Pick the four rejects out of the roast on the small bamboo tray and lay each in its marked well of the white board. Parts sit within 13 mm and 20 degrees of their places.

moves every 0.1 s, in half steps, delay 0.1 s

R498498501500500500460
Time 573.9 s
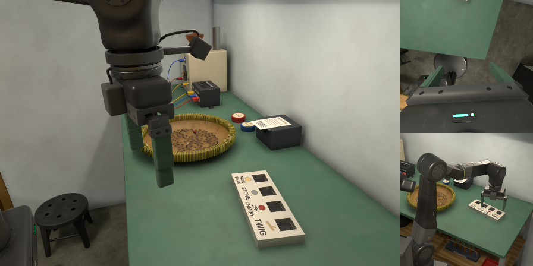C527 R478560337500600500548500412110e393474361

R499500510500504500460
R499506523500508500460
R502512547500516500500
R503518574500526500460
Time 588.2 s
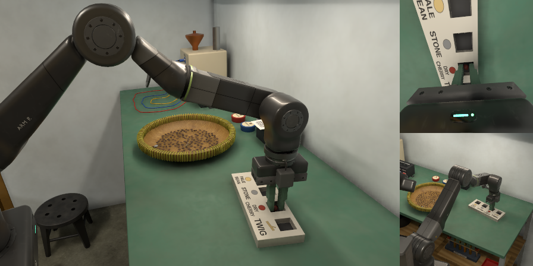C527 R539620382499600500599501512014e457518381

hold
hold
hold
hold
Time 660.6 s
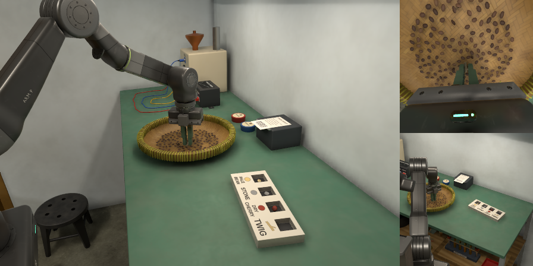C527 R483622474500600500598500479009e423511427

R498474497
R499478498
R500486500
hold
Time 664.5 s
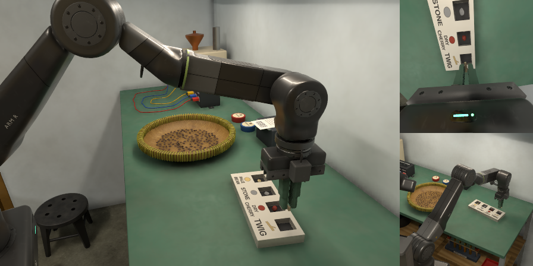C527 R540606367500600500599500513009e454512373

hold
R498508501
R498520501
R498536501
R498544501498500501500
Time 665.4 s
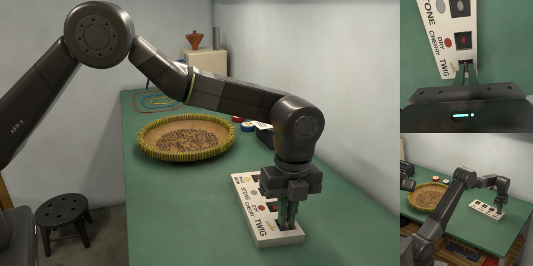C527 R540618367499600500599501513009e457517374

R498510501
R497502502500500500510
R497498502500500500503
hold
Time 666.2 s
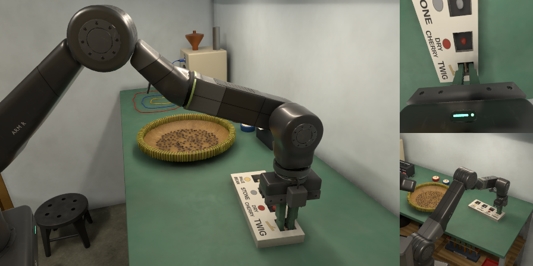C527 R540620367499600500599501513012e458519374

hold
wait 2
R498490501
R498480501
R498460501
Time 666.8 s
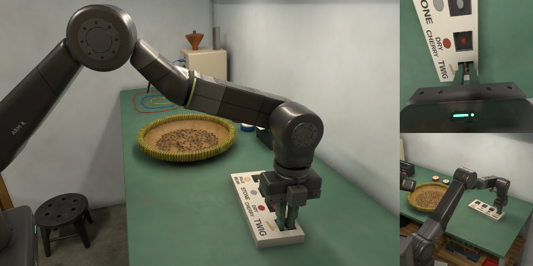C527 R540619367499600500599501513012e458518373

R496440500500500500540
R486418499500500500540
R474406499502500499540
R463418500501500497540
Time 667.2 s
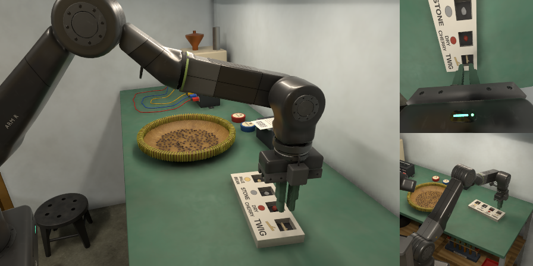C527 R538605367500600500599500513012e454513373

R458442499500502500540
R465464499498500501540
R477480499500500500527
R487490501500500500500
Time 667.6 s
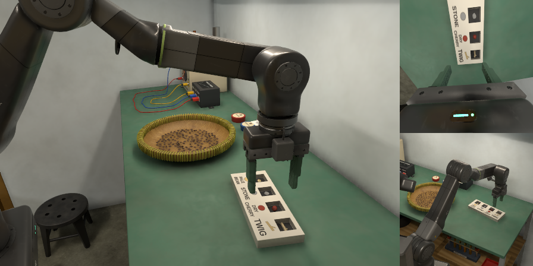C527 R531593367500600500599500512080e444501372

R495496498
hold
hold
hold
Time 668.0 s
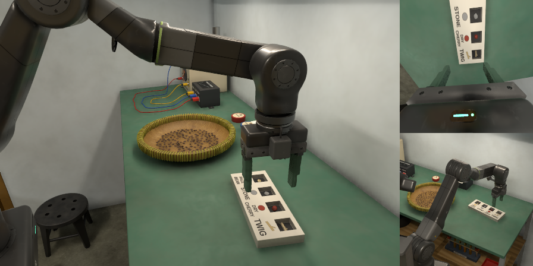C527 R530593366500600500599500512080e444501372

hold
hold
hold
hold
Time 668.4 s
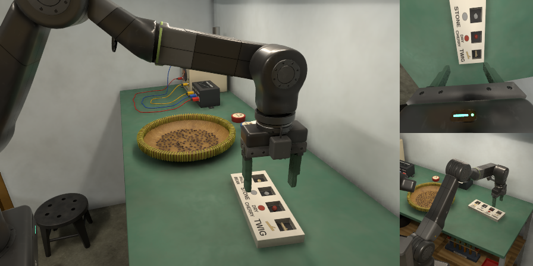C527 R530593366500600500599500512080e444501372

hold
hold
hold
hold
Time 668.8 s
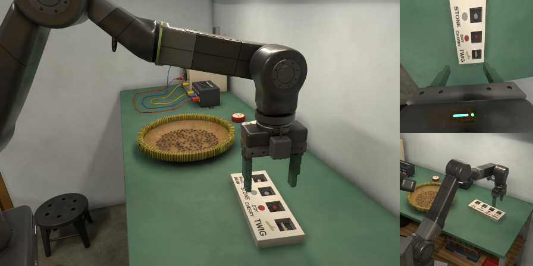C527 R530593366500600500599500512080e444501372

done
